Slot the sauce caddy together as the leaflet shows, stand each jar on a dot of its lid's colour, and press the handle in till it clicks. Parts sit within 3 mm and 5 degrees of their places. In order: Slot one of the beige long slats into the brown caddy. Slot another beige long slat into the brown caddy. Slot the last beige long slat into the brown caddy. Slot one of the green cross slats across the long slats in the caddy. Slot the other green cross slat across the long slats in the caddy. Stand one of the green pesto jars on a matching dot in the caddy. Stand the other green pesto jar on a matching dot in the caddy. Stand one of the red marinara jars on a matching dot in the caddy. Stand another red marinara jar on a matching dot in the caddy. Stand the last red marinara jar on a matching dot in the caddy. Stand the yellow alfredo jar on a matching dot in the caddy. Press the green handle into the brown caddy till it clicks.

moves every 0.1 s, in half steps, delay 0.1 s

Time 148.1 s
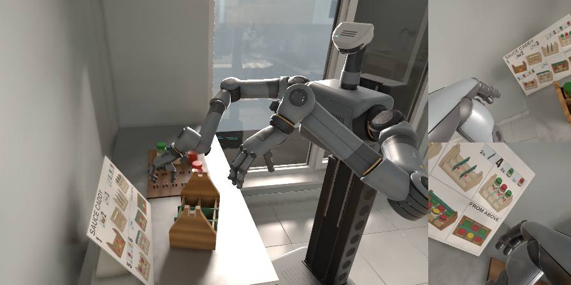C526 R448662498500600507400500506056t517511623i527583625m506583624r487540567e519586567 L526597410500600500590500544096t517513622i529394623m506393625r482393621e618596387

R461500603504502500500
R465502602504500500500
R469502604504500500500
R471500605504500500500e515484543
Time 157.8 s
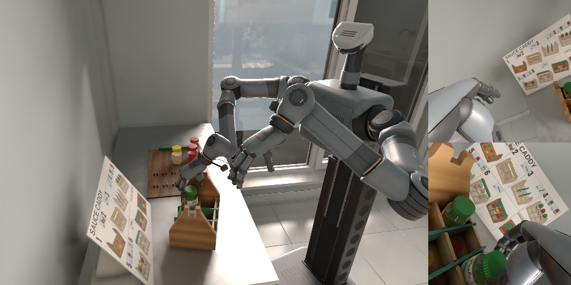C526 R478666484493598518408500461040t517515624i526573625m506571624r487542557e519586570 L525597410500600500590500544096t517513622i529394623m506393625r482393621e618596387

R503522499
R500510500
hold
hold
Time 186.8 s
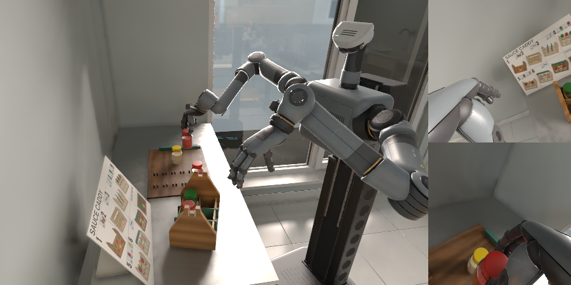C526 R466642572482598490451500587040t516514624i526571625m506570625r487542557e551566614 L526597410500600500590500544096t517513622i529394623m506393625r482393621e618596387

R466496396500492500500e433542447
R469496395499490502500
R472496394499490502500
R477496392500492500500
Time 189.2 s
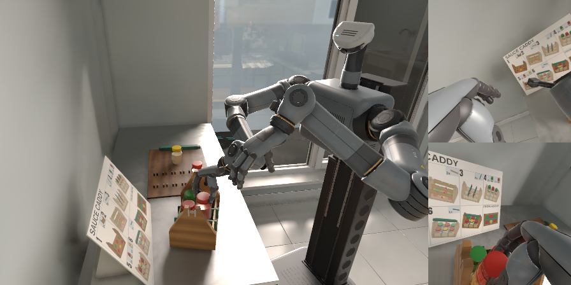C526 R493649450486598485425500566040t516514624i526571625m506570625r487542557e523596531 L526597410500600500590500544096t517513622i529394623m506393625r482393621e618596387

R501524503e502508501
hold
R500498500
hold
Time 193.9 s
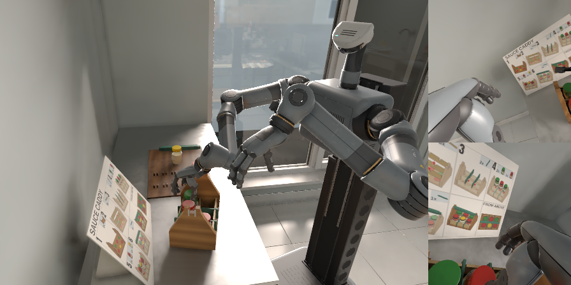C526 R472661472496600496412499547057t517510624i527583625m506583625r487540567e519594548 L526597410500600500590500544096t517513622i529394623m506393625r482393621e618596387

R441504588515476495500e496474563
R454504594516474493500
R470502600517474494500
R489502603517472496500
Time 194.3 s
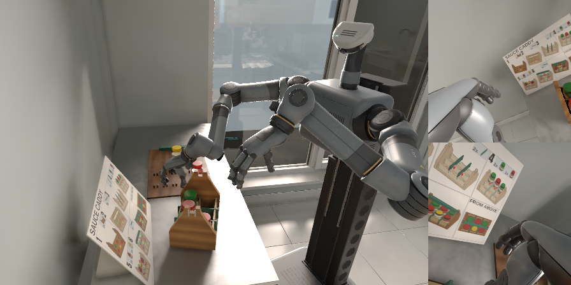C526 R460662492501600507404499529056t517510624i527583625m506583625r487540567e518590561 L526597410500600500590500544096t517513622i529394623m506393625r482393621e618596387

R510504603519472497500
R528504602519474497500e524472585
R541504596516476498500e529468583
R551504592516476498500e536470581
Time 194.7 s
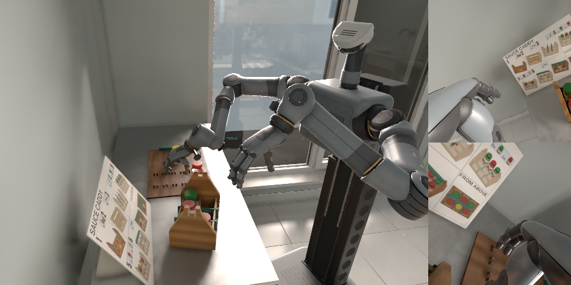C526 R463662514500598520400498508056t517510624i527583625m506583625r487540567e522585580 L526597410500600500590500544096t517513622i529394623m506393625r482393621e618596387

R557504590516478498500e541468579
R557504590515478500500
R554504584513480499500
R549504576513482499500
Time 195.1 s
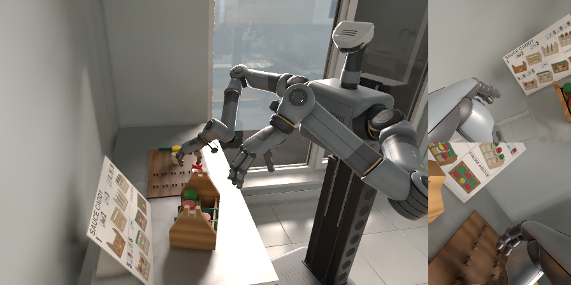C526 R475663534495595531400498491056t517510624i527583625m506583625r487540567e531578597 L526597410500600500590500544096t517513622i529394623m506393625r482393621e618596387

R538504561512486498500
R526502543507490499500
R513502520
R504502506503498499500
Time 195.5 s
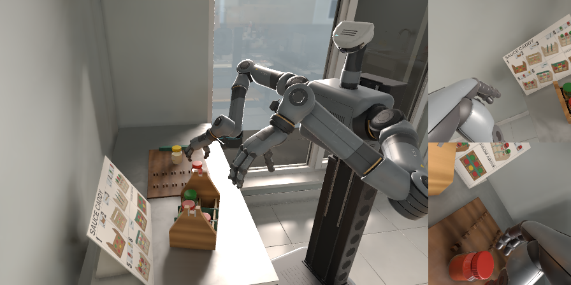C526 R483663546492593536402499481056t517510624i527583625m506583625r487540567e540574607 L526597410500600500590500544096t517513622i529394623m506393625r482393621e618596387

R500500500
hold
R498502499
R493514497
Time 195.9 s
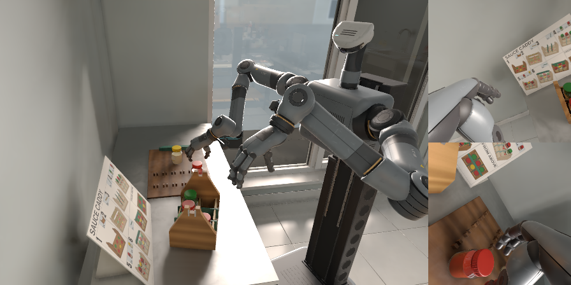C526 R483663546493593537402500480056t517510624i527583625m506583625r487540567e541573607 L526597410500600500590500544096t517513622i529394623m506393625r482393621e618596387

R489528496498502499500
R491536494
R496536499500500500500
R500522500
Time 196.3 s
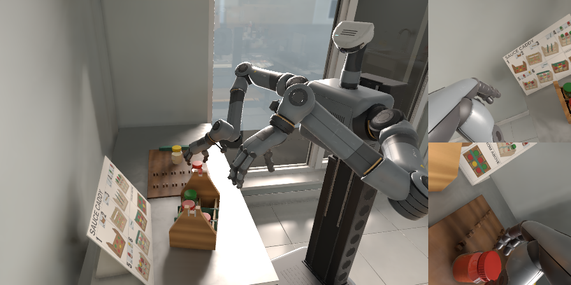C526 R481670545493593536402500481056t517510624i527583625m506583625r487540567e539576606 L526597410500600500590500544096t517513622i529394623m506393625r482393621e618596387

hold
hold
hold
R500500500t500503500i500498500m500497500
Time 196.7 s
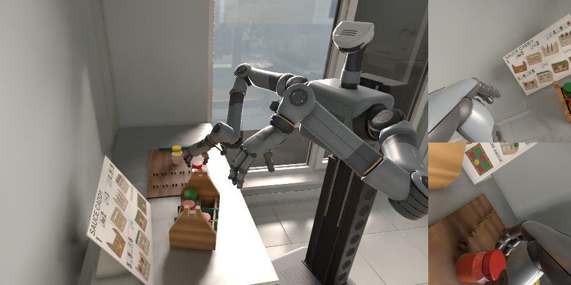C526 R481671545493593537402500481056t517510624i527583625m506583625r487540567e538578605 L526597410500600500590500544096t517513622i529394623m506393625r482393621e618596387

Rt500505500i500496500m500494500
Ri500496500
Rt500504500i500495500m500494500
Rt500499500i500495500m500494500
Ri499494500m500494500
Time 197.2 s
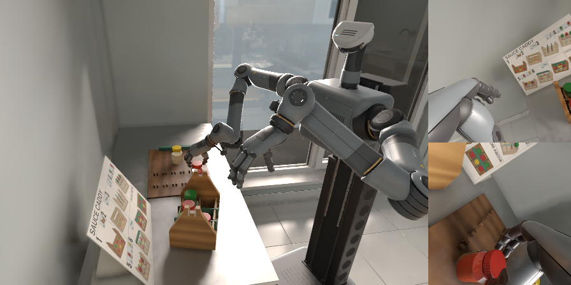C526 R481671545493593537402500481047t517514624i526579625m506577625r487540567e538578605 L526597410500600500590500544096t517513622i529394623m506393625r482393621e618596387

Ri499494500m500497500
Rt500505500i500498500m500497499
Rt501515498i500495499m500494498r500500498
Rt502524496i499491498m500490497r500500497
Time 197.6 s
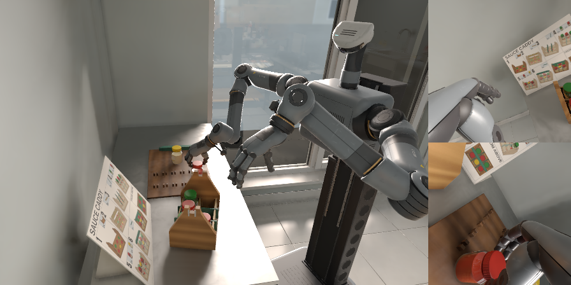C526 R481671545493593537402500481044t517512624i526574625m506572625r487540567e538578605 L526597410500600500590500544096t517513622i529394623m506393625r482393621e618596387

R502498501t502525495i499489497m500489496r500500497
R500482500t502525495i499486497m500486496r500500497
R500462500r500500497
R501444498m500487496r500500497
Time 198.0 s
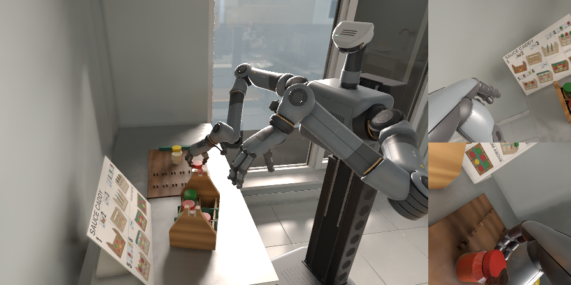C526 R481671546493593537402500481041t517516623i526574625m506572625r487540563e538577605 L526597410500600500590500544096t517513622i529394623m506393625r482393621e618596387

R503430499r500500497
R500412496
R497402490r500501497
R493402474500496500500e509464499
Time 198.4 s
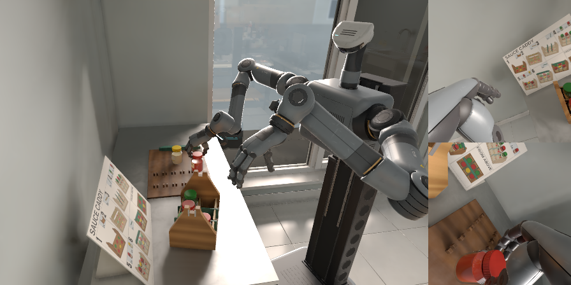C526 R481656545493593536402500481040t517516624i526574625m506571625r487541559e542571608 L526597410500600500590500544096t517513622i529394623m506393625r482393621e618596387

R488410454500492500500
R484422433500490500500r500501499
R480434421501488498500
R479440414500486500500
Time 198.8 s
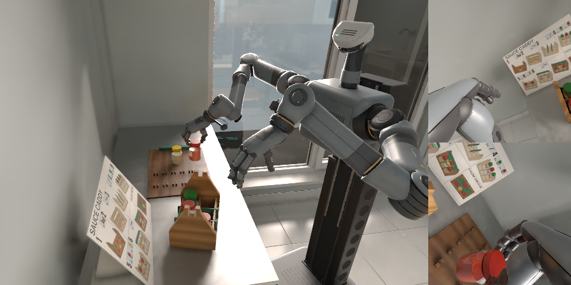C526 R479637536491593536403500476040t517516624i526574625m506571625r487542557e541566606 L526597410500600500590500544096t517513622i529394623m506393625r482393621e618596387

R482444411500484500500
R493444411500484500500
R505442412499484502500e466488445
R522442414499484502500e473482450
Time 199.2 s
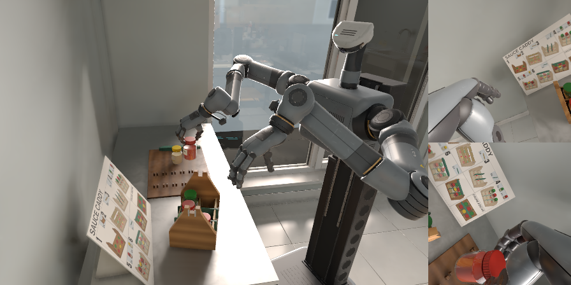C526 R475625517488593535406501465040t517516624i526574625m506571625r486542557e532566596 L525597410500600500590500544096t517513622i529394623m506393625r482393621e618596387

R535442419499484502500e477482450
R548444424500484500500
R555454427500484500500
R560484431500486500500
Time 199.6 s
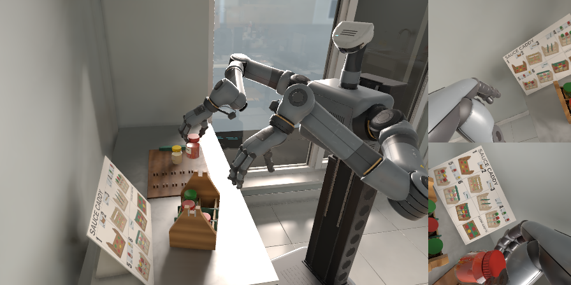C526 R481613500483593533411500454040t517516624i526574625m506571625r486542557e527562586 L526597410500600500590500544096t517513622i529394623m506393625r482393621e618596387

R558518437500488500500
R543554453500490500500e482520460
R527578470500494500500e484528474
R517588483500496500500e487534480
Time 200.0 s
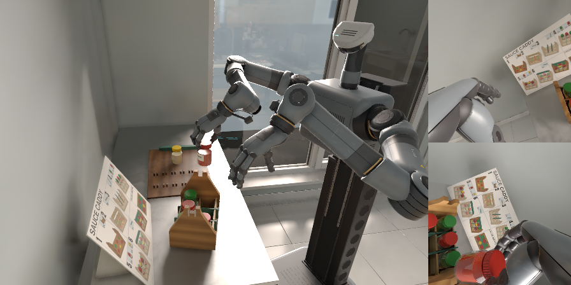C526 R492616486480593532416500446040t517516624i526574625m506571625r486542557e523564576 L526597410500600500590500544096t517513622i529394623m506393625r482393621e618596387

R511590489e488542482
R507588494498498499500e491542484
R506586496e494542489
R503584497e494538487
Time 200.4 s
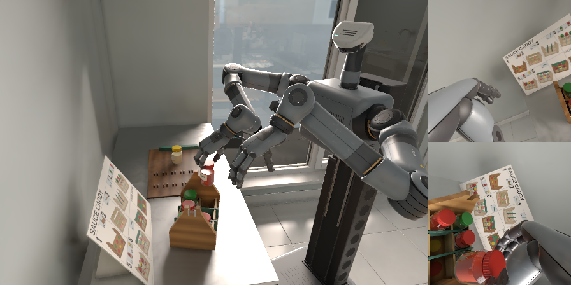C526 R495636483480593532417500445040t517516624i526574625m506571625r486542557e520572572 L526597410500600500590500544096t517513622i529394623m506393625r482393621e618596387

R500580500
R502564501
R501546503
R500520500
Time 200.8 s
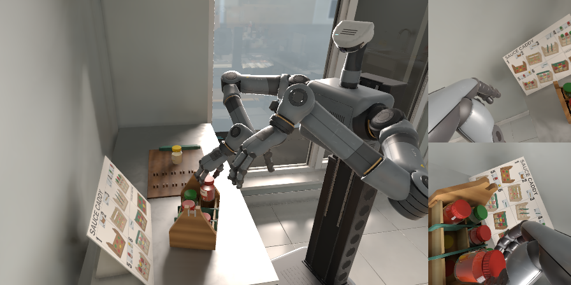C526 R495653483480593531417501445040t517516624i526574625m506571625r486542557e519580570 L526597410500600500590500544096t517513622i529394623m506393625r482393621e618595387

R502506501
hold
hold
R499504497502498501500
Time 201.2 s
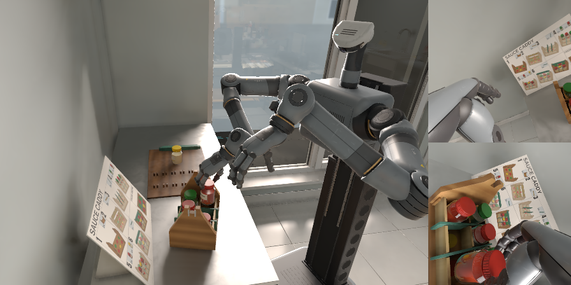C526 R495656483480593531417500445040t517516624i526574625m506571625r486542557e519582569 L526597410500600500590500544096t517513622i529394623m506393625r482393621e618595387

R499512497
R501518498
R500518500
R500524500
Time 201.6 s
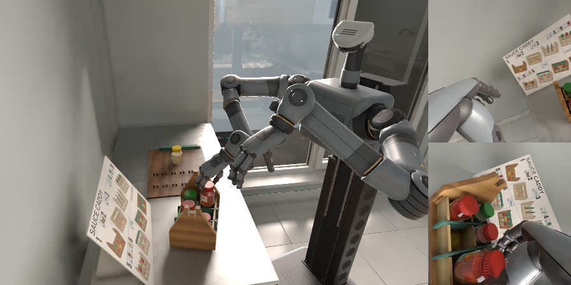C526 R495659483479593532417501444040t517516624i526574625m506571625r486542557e519584568 L526597410500600500590500544096t517513622i529394623m506393625r482393621e618595387

R500530500
R501534498e499514491
R500532500e499512491
R502526501e500514494
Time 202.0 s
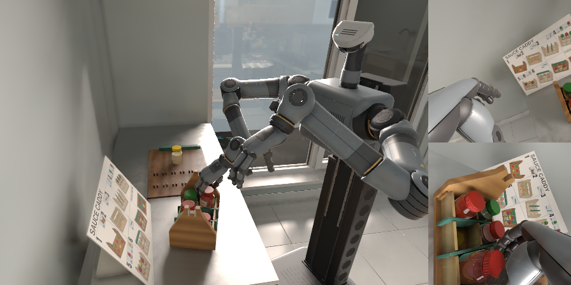C526 R495665483479593531417500444040t517516624i526574625m506571625r486542557e519587567 L526597410500600500590500544096t517513622i529394623m506393625r482393621e618595387

R502518501e500512494
R502508501e500504496
hold
hold
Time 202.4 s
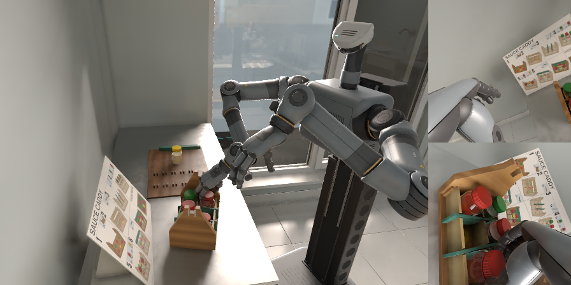C526 R495670483479593531417500444040t517516624i526574625m506571625r486542557e519589566 L526597410500600500590500544096t517513622i529394623m506393625r482393621e618596387

hold
R500500500t500513498i500493499m500494498
Rt501500500i500499500m500499500
Rt500499500i500501500m500501500
Rt500499500i500502500m500502500
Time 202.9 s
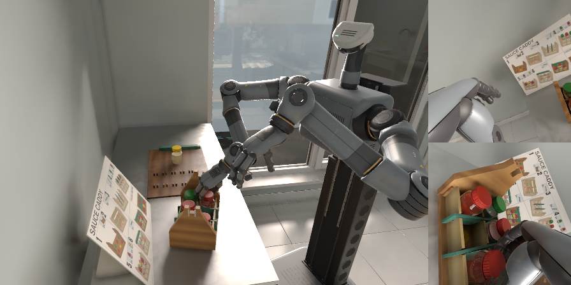C526 R495670483479593531417500444043t517514624i526574625m506572625r486542557e519589566 L526597410500600500590500544096t517513622i529394623m506393625r482393621e618596387

Rt500499500i500502500m500502500
Rt500498500i500503500m500502500
Rt500494500i501507500m500511499r500499504
Rt500496500r500499505
Rt500499500m500506500r500499505
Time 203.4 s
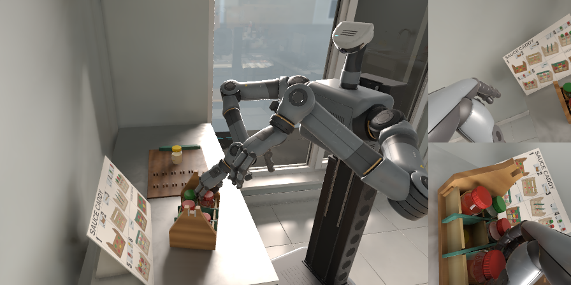C526 R495670483479593531417500444051t517511624i526579625m506577625r487542558e519589566 L526597410500600500590500544096t517513622i529394623m506393625r482393621e618596387

Rm500501500r500499505
R500488500r500499505
R500468500t500501500
R500444500
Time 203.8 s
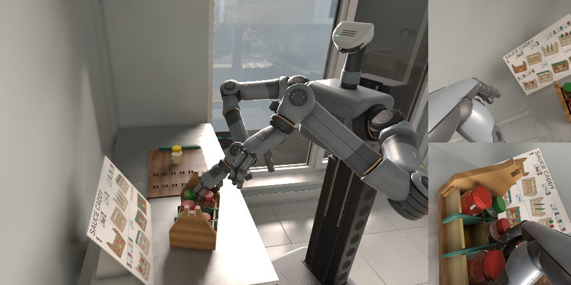C526 R495669483479593531417500444057t517510624i527583625m506584625r487540565e519589566 L526597410500600500590500544096t517513622i529394623m506393625r482393621e618596387

R500426500
R496412505e503452520
R490406513498500499500e507444531
R474420533497500497500e515450549 Le500500500
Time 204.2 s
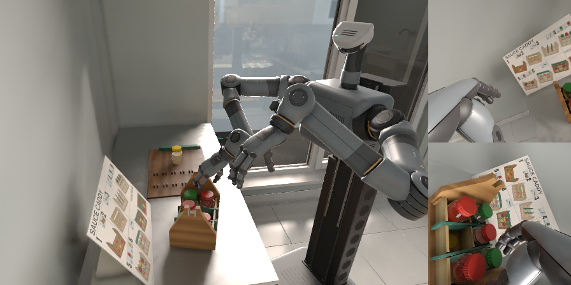C526 R495654483479593531417500444057t517510624i527583625m506583625r487540566e519581570 L526597410500600500590500544096t517513622i529394623m506393625r482393621e618596387

R453448559496498494500e524464568
R435478575493496495500e531474577
R432504583491496494500
R430512584491498494500
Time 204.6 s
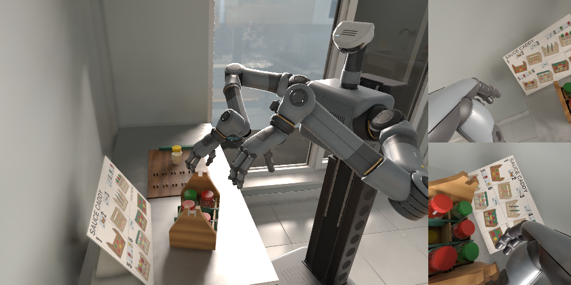C526 R486642494481594527418500442057t517510624i527583625m506583625r487540566e524573583 L526597410500600500590500544096t517513622i529394623m506393625r482393621e618595387

R432516583491498494500
R436516584491498494500
R441514588491496494500
R446514592491496494500
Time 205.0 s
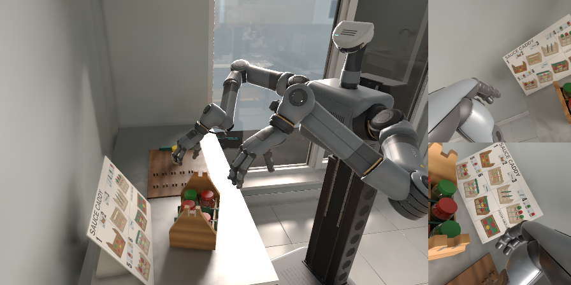C526 R471646512485597521419500441057t517510624i527583625m506583625r487540566e532571597 L526597410500600500590500544096t517513622i529394623m506393625r482393621e618595387

R449514594491498494500
R455516596492498493500e531482530
R462516599492496493500
R468514601491496494500
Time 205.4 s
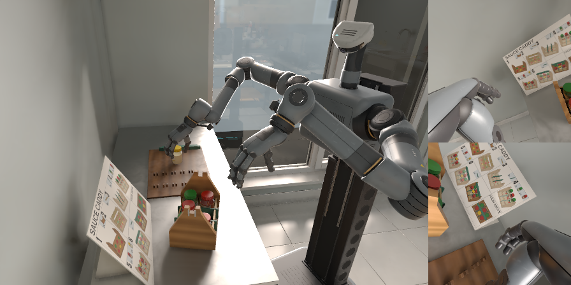C526 R460649532489598515421501439057t517510624i527583625m506583625r487540566e539569605 L526597410500600500590500544096t517513622i529394623m506393625r482393621e618595387

R475516604491498494500
R481514607491498494500
R485514606492498493500
R487516607494498493500
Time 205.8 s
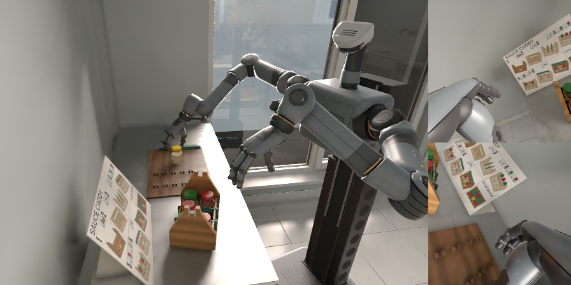C526 R455652554493599508423500437057t517510624i527583625m506583625r487540566e545566609 L526597410500600500590500544096t517513622i529394623m506393625r482393621e618595387

R490516606494496493500
R490518600494496493500
R492522589494496493500
R494530564495498496500
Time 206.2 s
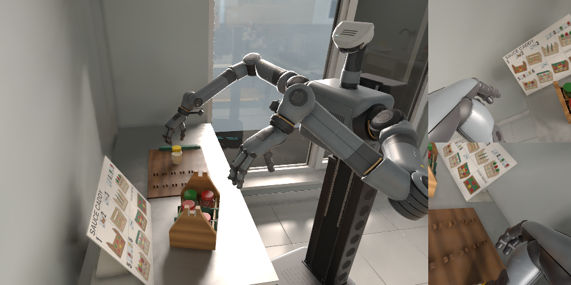C526 R452656576498600503424500435057t517510624i527583625m506583625r487540566e547566611 L526597410500600500590500544096t517513622i529394623m506393625r482393621e618595387

R497536533496498499500
R501530509
R501514503
hold
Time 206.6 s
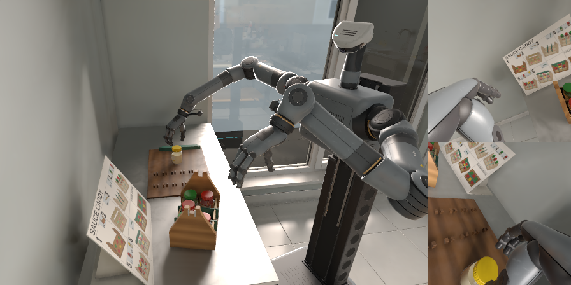C526 R452662585500600500425500434057t517510624i527583625m506583625r487540566e545570610 L526597410500600500590500544096t517513622i529394623m506393625r482393621e618596387

R500500500
hold
R499506497
R499516497501500498500
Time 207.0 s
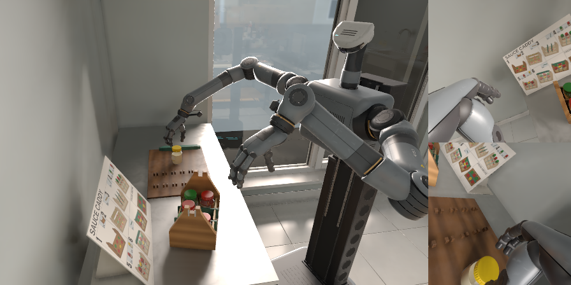C526 R451663585500600500425500434057t517510624i527583625m506583625r487540566e544571610 L526597410500600500590500544096t517513622i529394623m506393625r482393621e618595387

R499524497
R499528497e487506488
R498528499e486508488
R498526499e492512493
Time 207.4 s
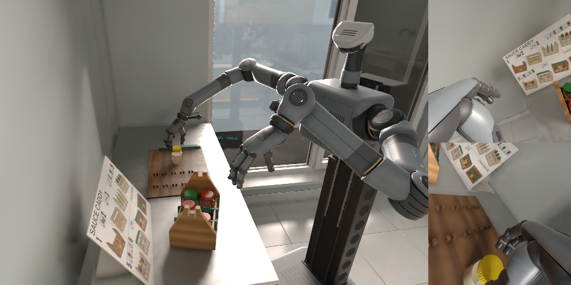C526 R451668585501600500425501434057t517510624i527583625m506583625r487540566e542572608 L526597410500600500590500544096t517513622i529394623m506393625r482393621e618595387

R502520501
R502508501
hold
hold
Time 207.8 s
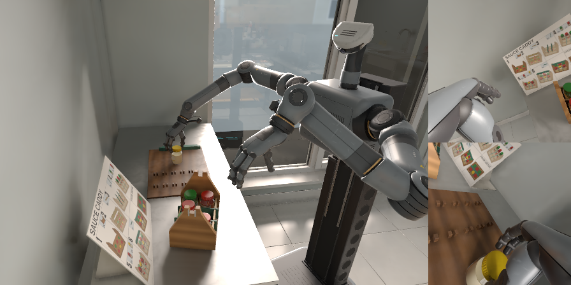C526 R451672585501600500425500434057t517510624i527583625m506583625r487540566e541574607 L526597410500600500590500544096t517513622i529394623m506393625r482393621e618596387

Rt500505500i500496500m500495500
hold
Rt500505500i500495500m500495500
Rt500499500i500495500m500495500
Ri499495500m500495500
